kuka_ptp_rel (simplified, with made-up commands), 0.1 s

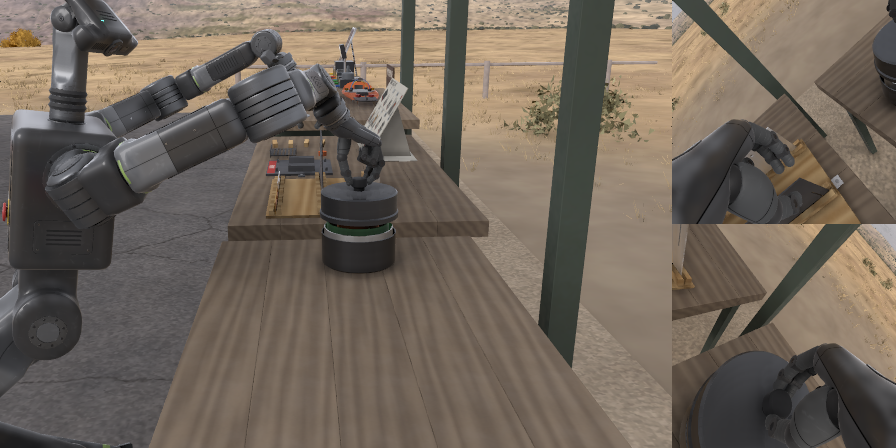R joints 130 31 -108 92 -99 69 -116, 605 -121 186, 1 -2 -100, 100 0 1, 25, tips 16 26 124, 24 66 125, 6 66 125, -10 43 56, -22 42 51. L joints 113 40 -74 71 90 -79 3, 638 219 252, 0 0 -100, -87 50 0, 27, tips 15 -25 124, 24 -68 125, 6 -68 126, -10 -40 66, -21 -39 60. Torso joints 177. Camera -15 -1311 511, 41 86 -30, 90 -43 -1

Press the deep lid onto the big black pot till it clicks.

R: PTP_REL {A1 -0.79, A2 0.13, A3 -0.42, A4 0.67, A5 -1.10, A6 -0.64, A7 0.97}
R: GRIP(9.9)
L: GRIP(27.3)
